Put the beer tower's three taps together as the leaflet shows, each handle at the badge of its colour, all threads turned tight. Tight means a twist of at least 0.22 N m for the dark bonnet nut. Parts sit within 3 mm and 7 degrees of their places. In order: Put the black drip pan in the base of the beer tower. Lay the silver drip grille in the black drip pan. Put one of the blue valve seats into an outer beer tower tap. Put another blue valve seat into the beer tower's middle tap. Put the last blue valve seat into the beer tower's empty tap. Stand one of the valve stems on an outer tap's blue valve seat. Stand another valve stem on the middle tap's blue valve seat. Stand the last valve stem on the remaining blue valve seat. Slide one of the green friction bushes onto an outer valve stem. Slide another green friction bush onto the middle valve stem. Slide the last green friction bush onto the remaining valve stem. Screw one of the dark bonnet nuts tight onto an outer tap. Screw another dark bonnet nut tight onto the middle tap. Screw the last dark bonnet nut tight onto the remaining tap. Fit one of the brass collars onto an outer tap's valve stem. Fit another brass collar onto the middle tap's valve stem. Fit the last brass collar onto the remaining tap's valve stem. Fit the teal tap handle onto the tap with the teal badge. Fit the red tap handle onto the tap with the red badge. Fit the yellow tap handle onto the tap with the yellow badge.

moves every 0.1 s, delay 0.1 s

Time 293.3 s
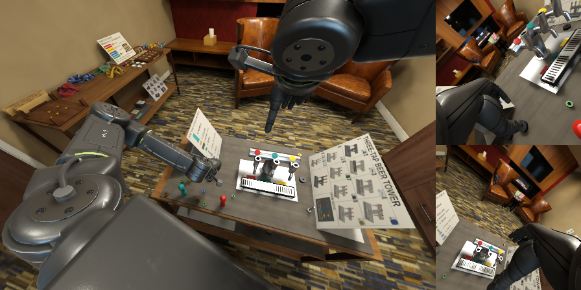C551 R529553315500600500550500587081t513490603i518589604m503590605r489590602l476588586e570488242 L490655331500600500455500411022t513485604i513436605m505464562r492466556l482467550e416572326

L461551487500495500500e491519488
L472553490500496500500
L485547493500497500500
L493537496
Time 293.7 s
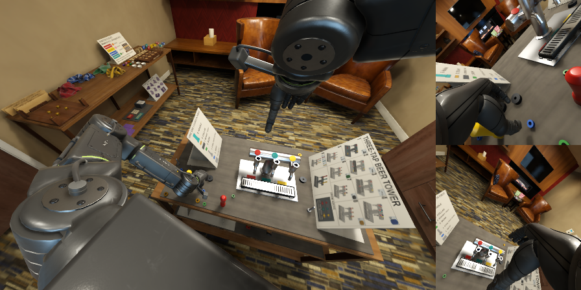C551 R529553315500600500550500587081t513490603i518589604m503590605r489590602l476588586e570489242 L478674328500600500460500408022t513485604i513436605m505464562r492466556l482467550e415580322

L498521498
hold
hold
hold
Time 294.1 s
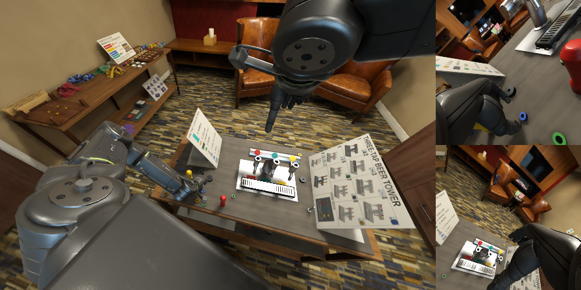C551 R529553315500600500550500587081t513490603i518589604m503590605r489590602l476588586e570488242 L478680327500600500461500408022t513485604i513436605m505464562r492466556l482467550e417583322

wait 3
L501499499
hold
L501499499
hold
hold
L500508499
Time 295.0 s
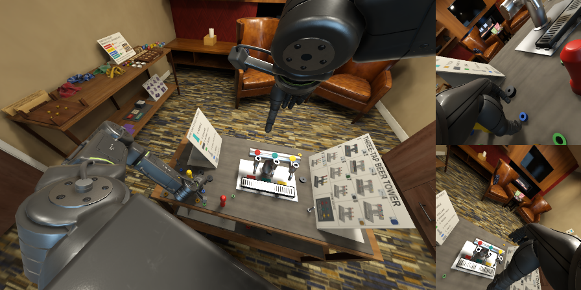C551 R529553315500600500550500587081t513490603i518589604m503590605r489590602l476588586e570489242 L478679328500600500461500408022t513485604i513436605m505464562r492466556l482467550e417583322

L500516498
L500520498
L501519498e512510501
L501516499
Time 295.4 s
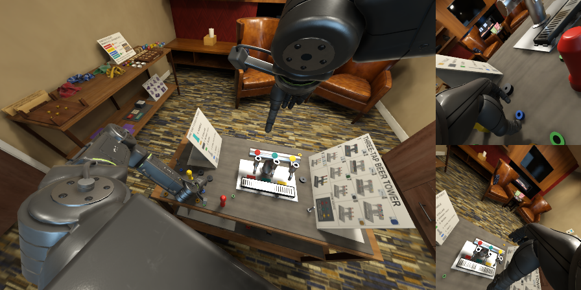C551 R529553315500600500550500587081t513490603i518589604m503590605r489590602l476588586e570488242 L478685328500600500461500408022t513485604i513436605m505464562r492466556l482467550e420587321

L500513499
L500508498
L500503498
hold
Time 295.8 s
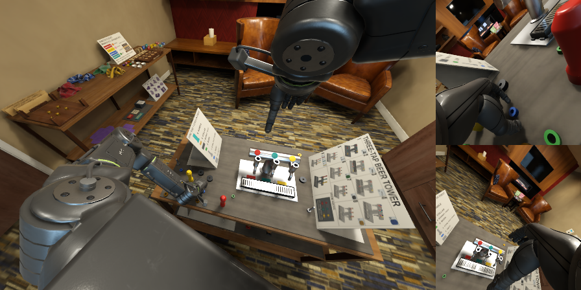C551 R529553315500600500550500587081t513490603i518589604m503590605r489590602l476588586e569489242 L478690327500600500461500408022t513485604i513436605m505464562r492466556l482467550e422589321

hold
Lt500495500i500504500
hold
Lt500495500i500504500
Lt500496500i500504500
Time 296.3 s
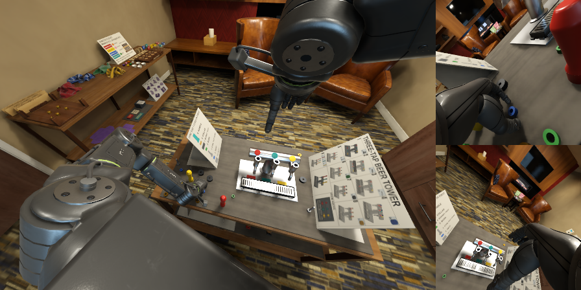C551 R529553315500600500550500587081t513490603i518589604m503590605r489590602l476588586e570489242 L478690327500600500461500408017t513481604i513439605m505464562r492466556l482467550e422589321

Lt500496500
Lt500496500i500504500
Lt500496500i500504500
Lt500496500
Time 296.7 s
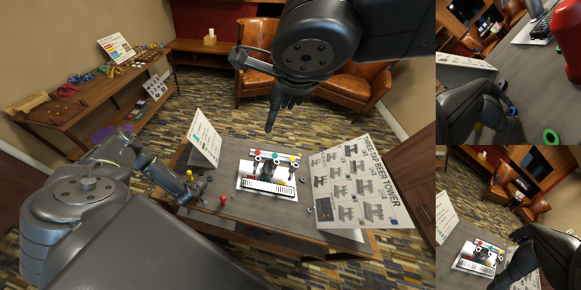C551 R529553315500600500550500587081t513490603i518589604m503590605r489590602l476588586e570489242 L478690327500600500461500408010t513476605i513443605m505464562r492466556l482467550e422589321

Lt500496500i500504500
Lt500496500i500504500
Lt500495500i500504500
Lt500497499i500503499
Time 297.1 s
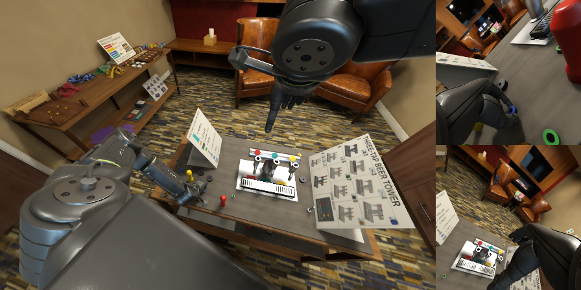C551 R529553315500600500550500587081t513490603i518589604m503590605r489590602l476588586e570489242 L478690327500600500461500408005t513473605i513447606m505464562r492466556l482467550e422589321

Lt501492497i501508497m500500498r500500498l500500499
Lt501487495i502512495m500500497l500500498
L501492499i502512496r500500497l501500498
L501479499m500500497l501500498
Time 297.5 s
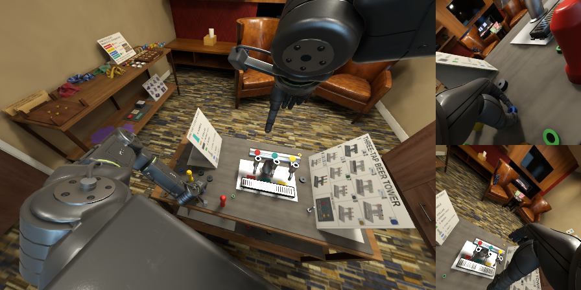C551 R529553315500600500550500587081t513490603i518589604m503590605r489590602l476588586e570489242 L478689327500600500461500408003t513472604i513448605m506464560r492466553l482467548e422589321

L507462500500501500500t501487496m500500497r500500498l501500498
L516447502500502500500t501488496i502512496r500500498l500500498e489472508
L529440504500504500500m500500497r499500498l500500498e498471512
L541440506500505500500e508475515
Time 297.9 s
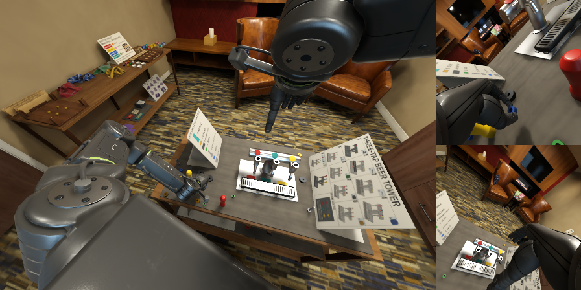C551 R529553315500600500550500587081t513490603i518589604m503590605r489590602l476588586e570489242 L483673329500600500459500409003t513471604i513448605m506463557r492466551l483467546e418580324

L550445508500505500500m500500497r500500498l500500498e520480518
L557450509500506500500
L561455510500506501500
L564459510500506501500m500499499r500499498l500499499
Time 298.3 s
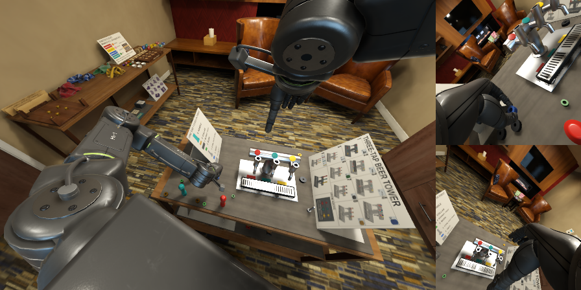C551 R529553315500600500550500587081t513490603i518589604m503590605r489590602l476588586e570488242 L502654332500600500453500412003t513471604i513448605m506463554r492466549l482467544e427574330

L566462510500506500500e551485518
L568465510500506499500e554484515
L569468511500506500500e555483512
L570471511500506500500e556486507
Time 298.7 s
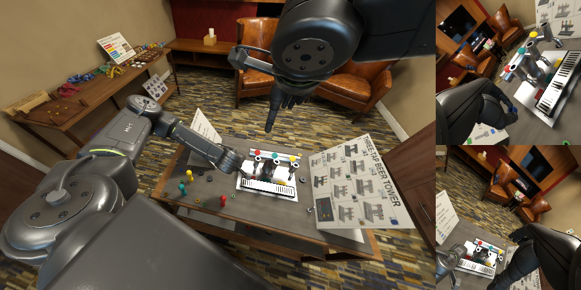C551 R529553315500600500550500587081t513490603i518589604m503590605r489590602l476588586e569488242 L526642336500600500446500416004t513471604i513448605m506462553r492465548l482466543e446568336

L571474511500506500500r499499499l500499499e557490502
L572477511500505499500e559492497
L569483511500505499500e557495493
L563490510500504499500e555499489
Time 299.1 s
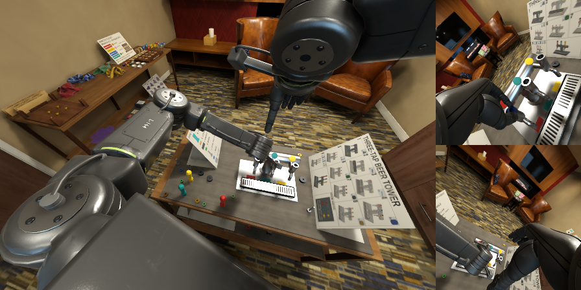C551 R528553315500600500550500587081t513490603i518589604m503590605r489590602l476588586e569488242 L552634341499600499441499420004t513471604i513448605m506462553r491464547l482465542e467565335

L548500507501503499500
L528513504
L511517501
L501513500
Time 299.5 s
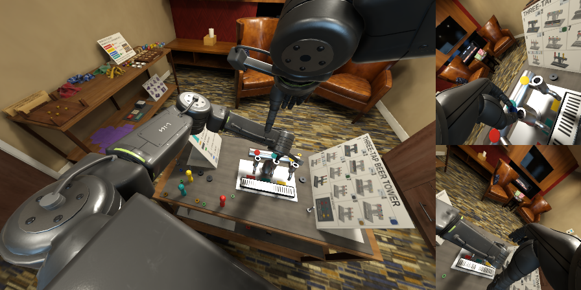C551 R528553315500600500550500587081t513490603i518589604m503590605r489590602l476588586e568488242 L565636343499600499438499421004t513471604i513448605m506462553r491464547l482465542e478567332

hold
hold
hold
hold
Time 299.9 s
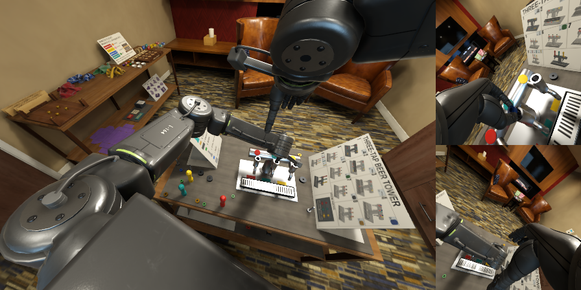C551 R528553315500600500550500587081t513490603i518589604m503590605r489590602l476588586e569488242 L565638343500600500438500421004t513471604i513448605m506462553r491464547l482465542e479568332

hold
hold
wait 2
L497502499496500494500
L496504499492500489500
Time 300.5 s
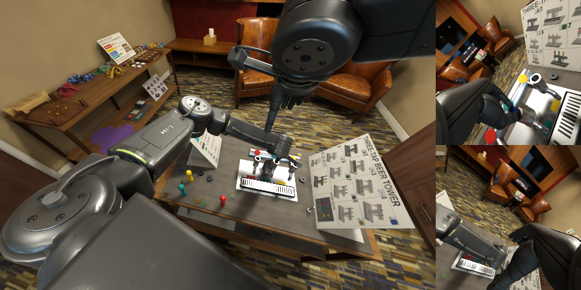C551 R528553315500600500550500587081t513490603i518589604m503590605r489590602l476588586e569488242 L565638343500600500438500421004t513471604i513448605m506462553r491464547l482465542e478569332

L495505500490500487500
L496504501491500488500
L498504500494500492500
L499503500
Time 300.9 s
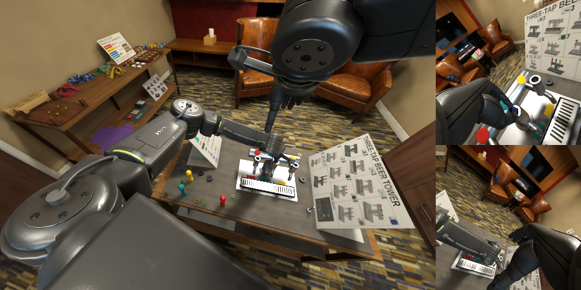C551 R528553315500600500550500587081t513490603i518589604m503590605r489590602l476588586e569488242 L564640343515598488438500421004t513471604i513448605m506462553r491464547l482465542e471573333

hold
L499501499501500501500
L500500499504500505500e509495499
L501500498507500509500
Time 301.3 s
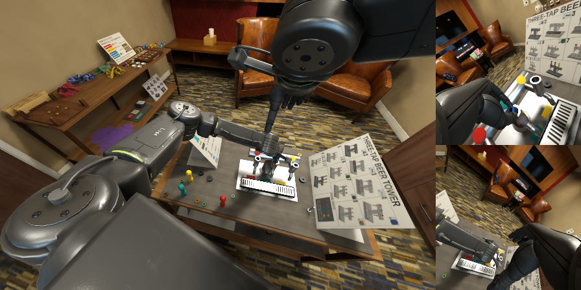C551 R528553315500600500550500587081t513490603i518589604m503590605r489590602l476588586e569488242 L564641343516598488438500421004t513471604i513448605m506462553r491464547l482465542e471573333

L502501497509500512500
L503501496510500512500
L502501497507500509500
hold
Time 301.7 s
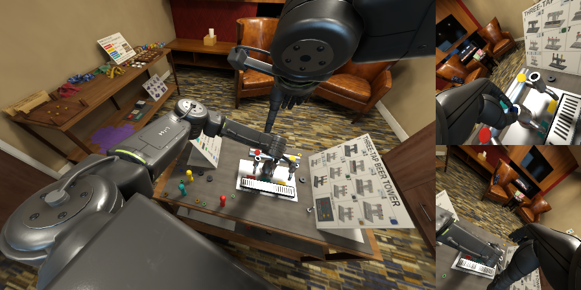C551 R528553315500600500550500587081t513490603i518589604m503590605r489590602l476588586e569488242 L564641343503600498438500421004t513471604i513448605m506462553r491464547l482465542e478571332

hold
hold
L499500499
L499498499499500499500
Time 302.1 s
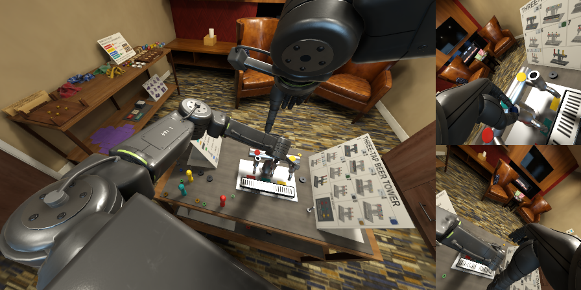C551 R528553315500600500550500587081t513490603i518589604m503590605r489590602l476588586e569488242 L564640343500600500438500421004t513471604i513448605m506462553r491464547l482465542e479570332

L499497499496500495500
L499497499492500490500
L498499499490500488500e481506504
L497501500491500488500
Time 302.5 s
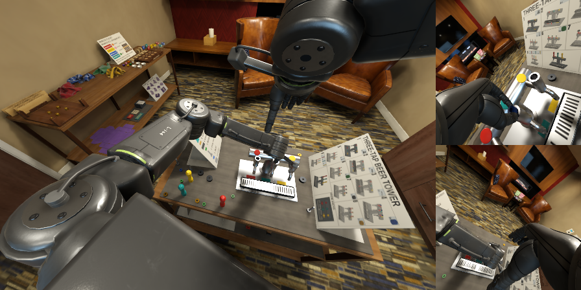C551 R528553315500600500550500587081t513490603i518589604m503590605r489590602l476588586e569488242 L564640343507600494438500421004t513471604i513448605m506462553r491464547l482465542e474572333

L498502500494500492500
L499503500
L499503499t502488496r500499500
hold
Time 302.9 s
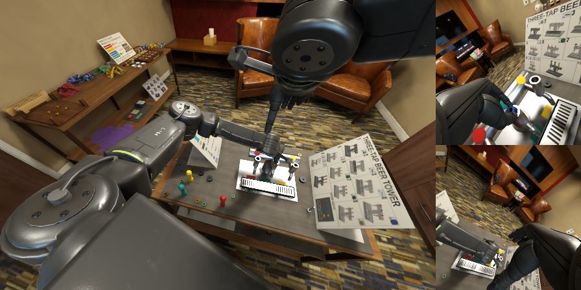C551 R528553315500600500550500587081t513490603i518589604m503590605r489590602l476588586e569488242 L565641343516598487438500421004t513471604i513448605m506462553r491464547l482465542e471573333

L500502498504500505500
L501502498507500509500
L502502497510500513500
L502503497510500513500e523491495
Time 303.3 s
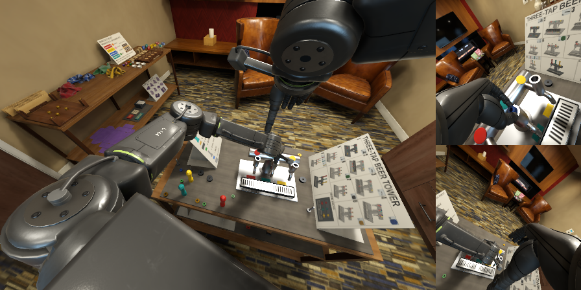C551 R528553315500600500550500587081t513490603i518589604m503590605r489590602l476588586e569488242 L565641343510599492438500421004t513472604i514448605m506462553r491464547l482465542e475572332

L501503497507500509500
L500503498503500505500
hold
hold
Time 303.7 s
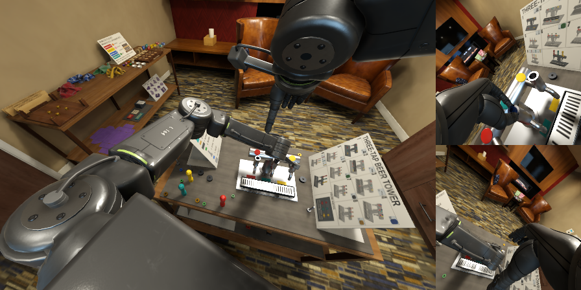C551 R529553315500600500550500587081t513490603i518589604m503590605r489590602l476588586e569488243 L565640343501600500438501421004t513472604i513448604m506462553r491464547l482465542e479570332

hold
L500500499500500500500
hold
hold
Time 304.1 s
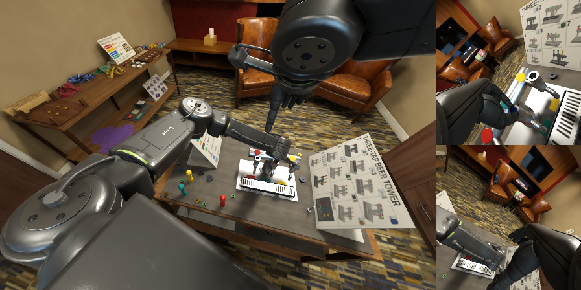C551 R529553315500600500550500587081t513490603i518589604m503590605r489590602l476588586e569488242 L565640343501600500438501421004t513472604i513448605m506462553r491464547l482465542e479570332

L499500499
L500499499
hold
hold
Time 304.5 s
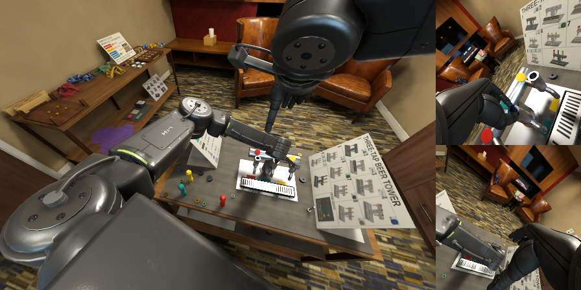C551 R528553315500600500550500587081t513490603i518589604m503590605r489590602l476588586e569488242 L565640343501600500438500421004t513472604i513448605m506462553r491464547l482465542e479570332

hold
L499500499t501491497i501508498
L499501499t500497499i500502499
L499503498500500501500t500501500i500499500
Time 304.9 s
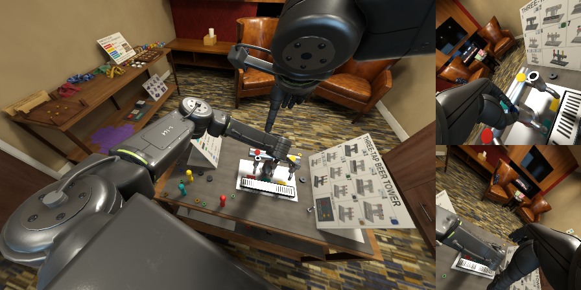C551 R528553315500600500550500587081t513490603i518589604m503590605r489590602l476588586e569488242 L565640343501600500438500421004t513472604i513448605m506462553r491464547l482465542e479570331

Lt500502500i500499500
L499502498t500503500i500498500
Lt500503500i500498500
Lt500508500i500493500m500500502r500500501l500500501
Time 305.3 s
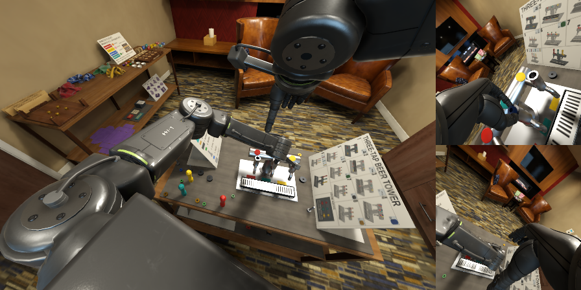C551 R528553315500600500550500587081t513490603i518589604m503590605r489590602l476588586e569488242 L565640343500600500438500421007t513474604i513446605m506462553r491464547l482465542e479570332

Lt500511500i500487500m500500505r500501504l501502502
Li500485501r500503504l500501504
Li500493500m500500505r500501504l500501505
L500497500i500501500m500501504r500499503l500501504
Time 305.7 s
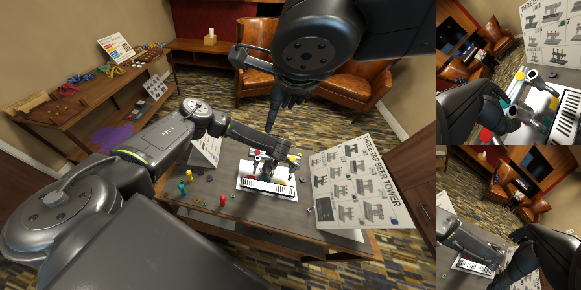C551 R528553315500600500550500587081t513490603i518589604m503590605r489590602l476588586e569488242 L564641342500600500438500421024t513484604i513433605m506463558r491466551l482466545e479570331

L500488504i499504500m500501504r500500503l501501503
L500478513500501500500t499500500r500500502
L500471531500503500500l501500501
L498469547500505500500r500500501l500500501
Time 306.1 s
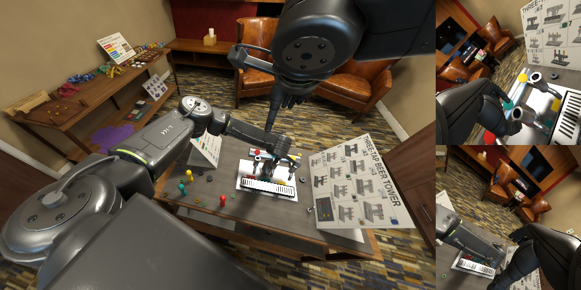C551 R528553315500600500550500587081t513490603i518589604m503590605r489590602l476588586e569488242 L565636346500600500438500422023t513485604i512436605m506464562r491465554l482467549e478567332

L492467558500506500500e490480506
L484465560500507500500
L476465559500508499500r500501501
L469466556500509499500
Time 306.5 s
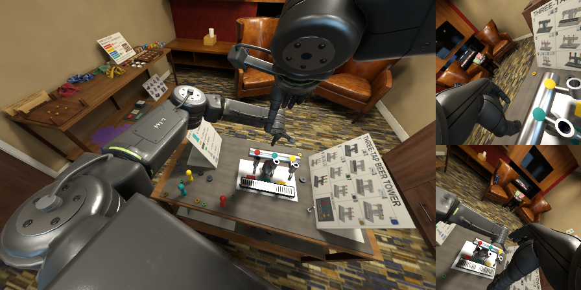C551 R528553315500600500550500587081t513490603i518589604m503590605r489590602l476588586e569488242 L561625366499600499432499427023t512485604i512436605m506464562r491466555l482467550e473560335

L461467553501509499500
L455470549501509500500
L449473544501510500500
L445475541500510500500e470495503
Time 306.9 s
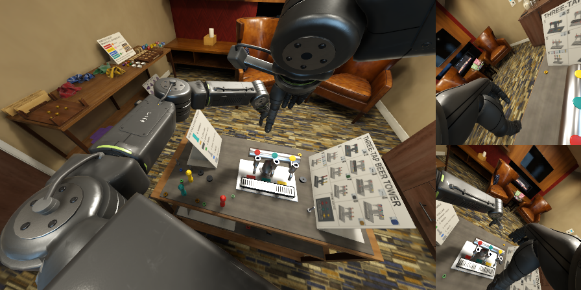C551 R528553315500600500550500587081t513490603i518589604m503590605r489590602l476588586e569488242 L548613386500600500424500435023t512485604i512436605m506464562r492466555l482467550e462557337

L441478537500511500500
L438481533500511501500
L435485528500511501500
L433488523500511500500
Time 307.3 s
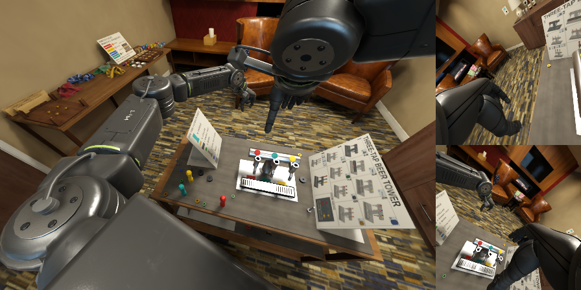C551 R528553315500600500550500587081t513490603i518589604m503590605r489590602l476588586e569488242 L526606400500600500416500446023t512485604i512436605m506464562r492466555l482467550e450557337

L431492519500511500500
L429495515500512500500e473502496
L428501509500512501500e473502495
L428505504500512501500
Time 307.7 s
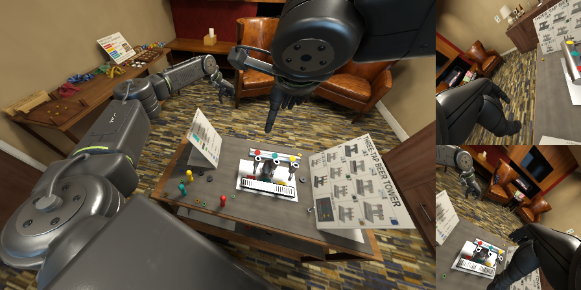C551 R528553315500600500550500587081t513490603i518589604m503590605r489590602l476588586e569488242 L501604407500600499409500459023t512485604i512436605m506464562r492466555l482467550e439558336

L429511499500512501500
L430517494500511500500
L433523487500511500500
L437529482500511501500
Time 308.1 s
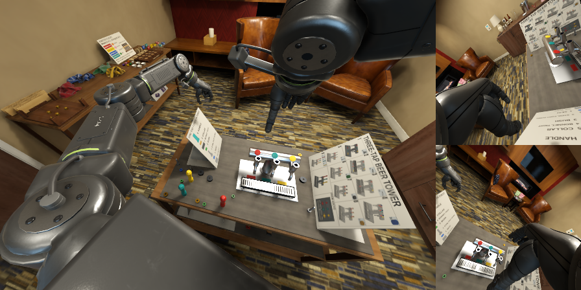C551 R529553315500600500550500587081t513490603i518589604m503590605r489590602l476588586e570488242 L475608407500600500404500472023t512485604i512436605m506464562r492466555l482467550e427561332

L442535476500511501500
L448541471500511501500
L455546466499511500500e473512483
L463549463499511500500
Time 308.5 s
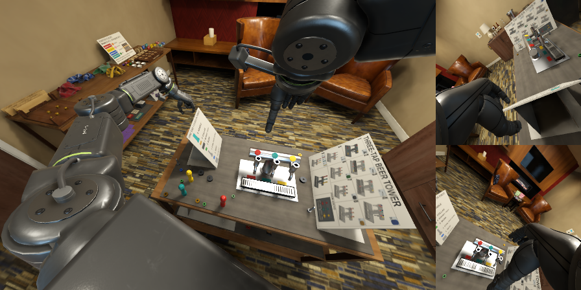C551 R529553315500600500550500587081t513490603i518589604m503590605r489590602l476588586e570488242 L455622399500600500401500486023t512485604i512436605m506464562r492466555l482467550e415566326

L470552460499510500500
L477554457500510501500
L483556456500509501500
L488557455500509500500
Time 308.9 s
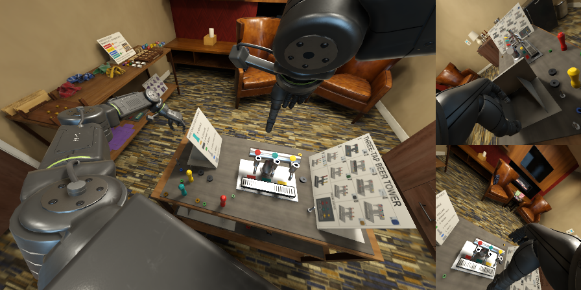C551 R529552315500600500550500587081t513490603i518589604m503590605r489590602l476588586e570488242 L444641385499600500400499499023t512485604i512436605m506464562r492466555l482467550e407571319

L493557455499508500500
L498557454499508500500
L502556455500507500500
L504553459500506500500e504519494
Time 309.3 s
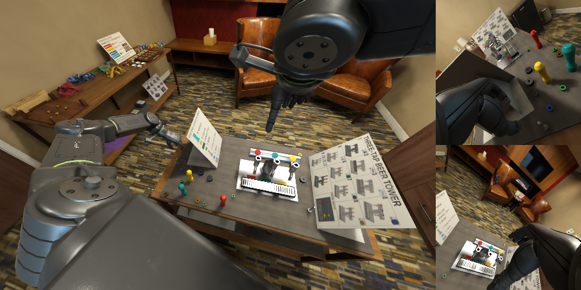C551 R529552315500600500550500587081t513490603i518589604m503590605r489590602l476588586e570488242 L441662370499600500400499509023t512485604i512436605m506464562r492466555l482467550e405577315

L503544471500504500500
L502534483
L501520493
hold
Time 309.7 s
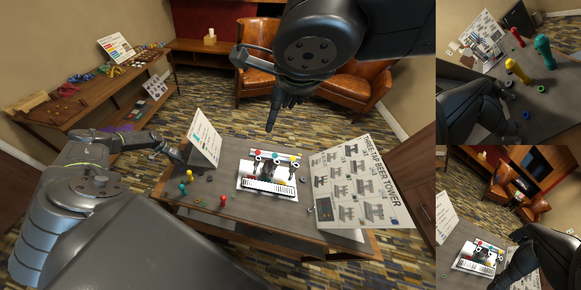C551 R529553315500600500550500587081t513490603i518589604m503590605r489590602l476588586e570488242 L442678360500600499401500514023t512485604i512436605m506464562r492466555l482467550e408584314

hold
hold
L500498498
hold
L501500498
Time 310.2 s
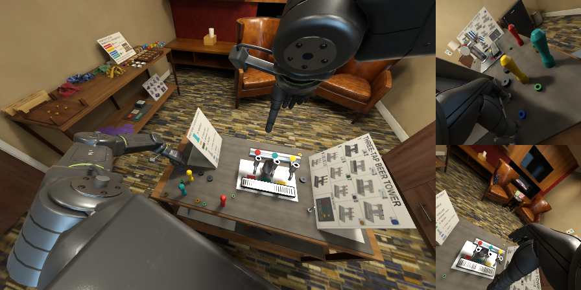C551 R529553315500600500550500587081t513490603i518589604m503590605r489590602l476588586e570488242 L442679360499600499401500514023t512485604i512436605m506464562r492466555l482467550e408584314

L502508499
L503515499501501500500
L503519499
L503518499
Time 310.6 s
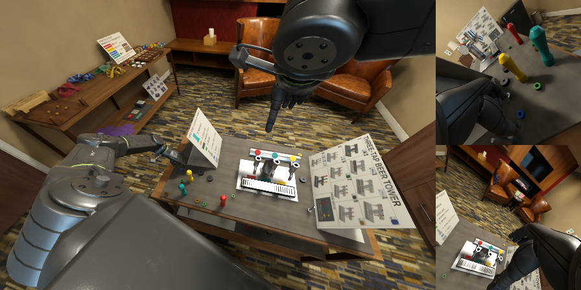C551 R529553315500600500550500587081t513490603i518589604m503590605r489590602l476588586e570488242 L443683360500600500401500514023t512485604i512436605m506464562r492466555l482467550e411588315

L502515499
L501511498
L500506498
L500502498
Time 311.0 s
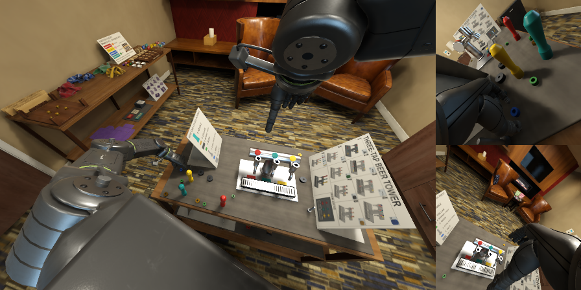C551 R529553315500600500550500587081t513490603i518589604m503590605r489590602l476588586e570488242 L443689360500600500401500515023t512485604i512436605m506464562r492466555l482467550e415593314

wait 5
L501498499
hold
hold
hold
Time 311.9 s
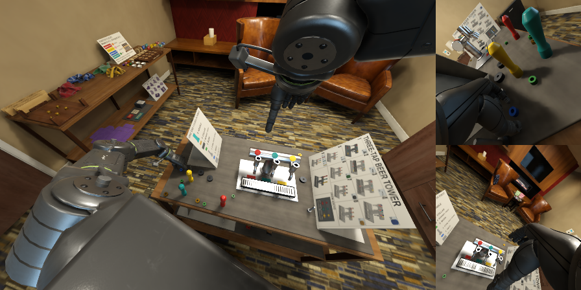C551 R529553315500600500550500587081t513490603i518589604m503590605r489590602l476588586e570488242 L443689360499600500401499514023t512485604i512436605m506464562r492466555l482467550e415593315

Lt500496500i500504500
hold
Lt500496500i500504500
Lt500496500i500504500
Li500504500
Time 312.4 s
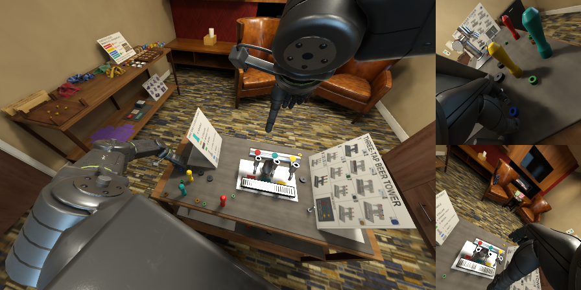C551 R529553315500600500550500587081t513490603i518589604m503590605r489590602l476588586e570488242 L443689360499600500401499514016t512481604i512441605m506464562r492466555l482467550e415593315

Lt500497500i500504500
Lt500497500i500504500
Lt500497500i500504500
Lt500496500i500504500
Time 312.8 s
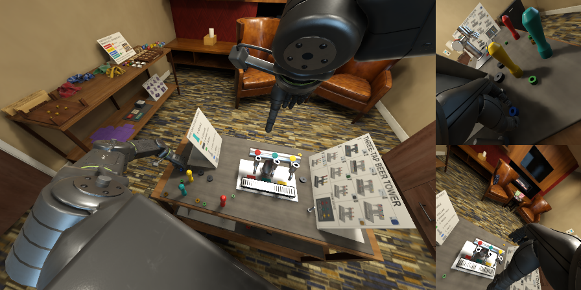C551 R529553315500600500550500587081t513490603i518589604m503590605r489590602l476588586e570488242 L443689360499600500401499514010t512477604i513446605m506464562r492466555l482467550e415593315

Li500504500
Lt500496500i500504500
Lt500496500i501505500
Li501504499
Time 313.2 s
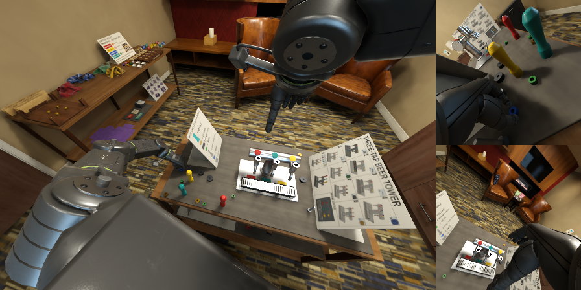C551 R529553315500600500550500587081t513490603i518589604m503590605r489590602l476588586e570488242 L443689360499600500401499514006t513475605i513449606m506464562r492466555l482467550e415593315

Lt501492498i502508497m500500498r500500498l500499498
Lt501487495i502512495m500500497l501500498
Lr500500497l501500498
L500491499t502486496i502513496m500500497l501499498
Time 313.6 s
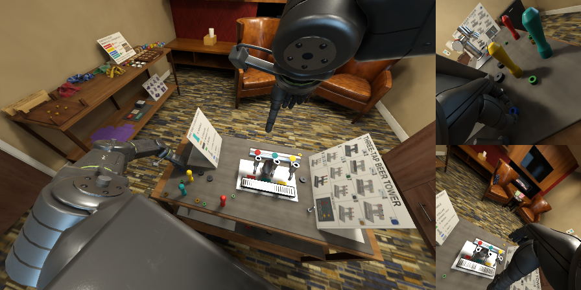C551 R529553315500600500550500587081t513490603i518589604m503590605r489590602l476588586e570488242 L443689360499600500401499514004t512473604i514450605m506464560r492466553l482467548e415593315

L499479501r500500498l501500498
L495462507500499500500m500500497r500500498l500500498
L491448513500498499500
L489438519500497499500i501514495m500500497r500500498l500500498
